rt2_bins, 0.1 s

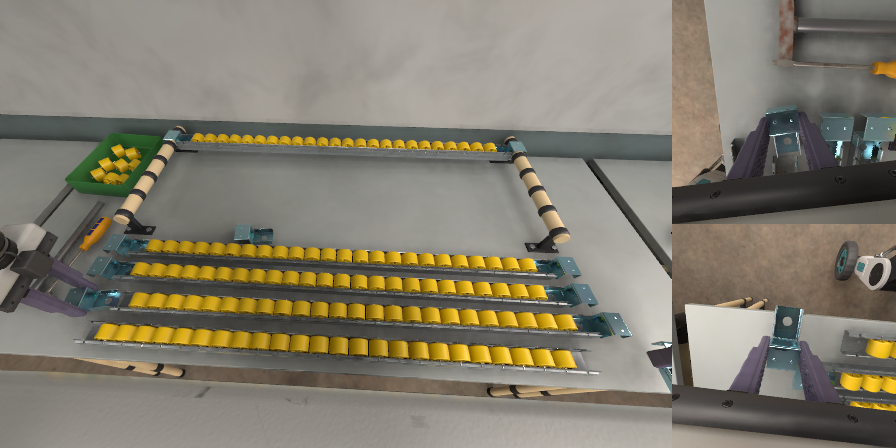R 237 -536 58, 0 0 -100, 6 100 0, 40. L 297 507 23, 0 1 -100, 99 15 0, 40. Base. Head 3 54. Camera 143 3 524, 58 3 -81, 5 -100 0

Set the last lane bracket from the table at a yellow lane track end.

0 128 130 128 128 128 106 196 128 128 128 128 128 128 253 128 128 128 128 128
